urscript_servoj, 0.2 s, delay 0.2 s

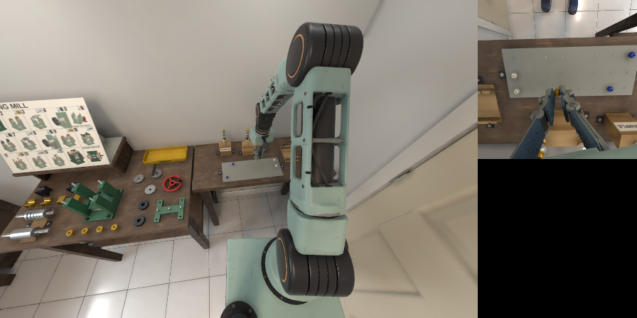R joints 2 41 6 103 -7 35 -12, 527 22 83, 1 0 -100, -34 94 0, 12. Torso joints 414. Base. Camera -5 134 733, 62 -1 -79, -2 -100 0
servoj([0.0423, 0.7217, 0.1104, 1.8002, -0.1254, 0.6150, -0.2063])
rq_move(232)
set_torso([0.414])
set_base([0.000, 0.000, 0.0000])

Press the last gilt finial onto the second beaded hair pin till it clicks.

servoj([0.0848, 0.6827, 0.1323, 1.5322, -0.1015, 0.9275, -0.2696])
rq_move(255)
set_base([0.000, 0.000, 0.0001])
